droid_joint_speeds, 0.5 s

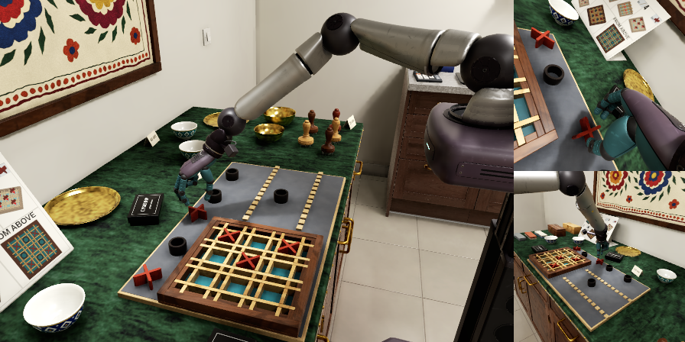R joints 26 86 42 62 -32 18 -36, 713 33 82, 0 0 -100, 81 59 0, 41, tips 15 19 124, 24 75 125, 6 75 126, -10 40 66, -21 39 59. Torso joints 886. Base. Camera 256 861 643, 28 -84 -46, -95 -32 -1

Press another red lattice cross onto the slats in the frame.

[-0.01, 0.04, 0.01, -0.05, 0.00, 0.01, -0.03, 0.56, 0.000, 0.000, 0.000, 0.000, 0.000, 0.000, 0.000, 0.000, 0.000, 0.000, 0.000, 0.000, 0.000, 0.000, 0.000, 0.000, 0.000, 0.000, 0.000]
